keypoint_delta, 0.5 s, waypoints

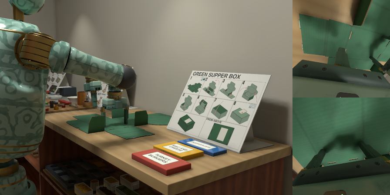R -148 312 1410, 0 100 0, 81 0 58, 109. L -270 248 1571, 11 99 -12, 57 -16 -80, 0. Base. Camera 327, 0 13 99, 100 0 0

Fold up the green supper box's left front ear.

R499509500496499497503500502 L407535466479507526473500534 B500500500
